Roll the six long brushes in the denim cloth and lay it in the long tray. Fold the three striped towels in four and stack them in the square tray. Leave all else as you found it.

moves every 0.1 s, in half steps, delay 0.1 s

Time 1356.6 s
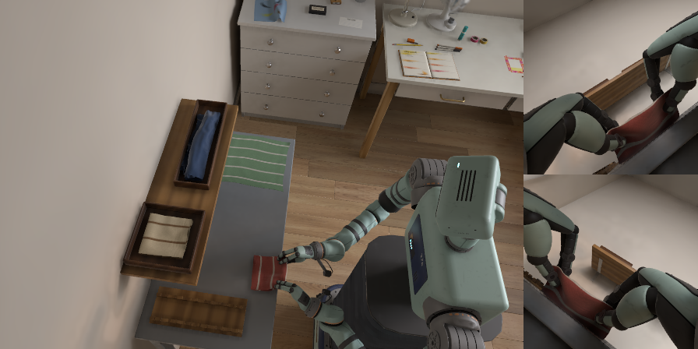C556 R529816374411540476459409498001t512527606i517540605m503542607e633807432 L526817354421540547539591488000t513471606i518460605m502461606e606805269

hold
L502498501
R502498501
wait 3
R498486499 L498486499
R493472501499500497500 L493472501499500497500
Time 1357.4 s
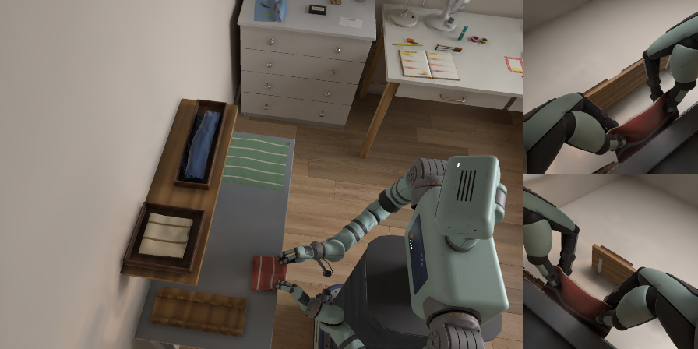C556 R529817374411540476459409498001t512527606i517540605m503542607e633807432 L526817354421540547539591488000t513471606i518460605m502461606e606805269

R488454500498500495500e512506479 L488454500498500495500
R484442500499500493500e516510463 L484440500498500495500
R481434501502500492500e509510459 L480434498498500495500
R478430502501500494500e490504476 L478430499498500495500
R477428501500500496500e465498506 L478428499498500495500
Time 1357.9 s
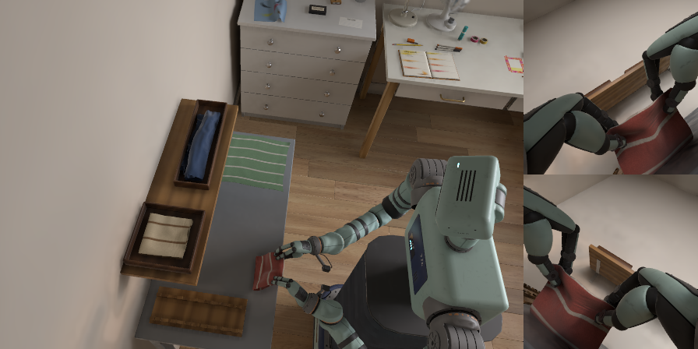C556 R525805375414545476454411498001t512527606i517540605m503542607e635809425 L522805354423544547543589486000t513471606i518460605m502461606e606805269

R478430499500500496500e444490531 L478430499498500495500
R479432497500500496500e437486536 L478432499497500496500
R477432496500500496500e433482529 L479432497497500496500
R478432495500500496500e433480522 L479430497498500495500
R480430496500500496500 L477430496
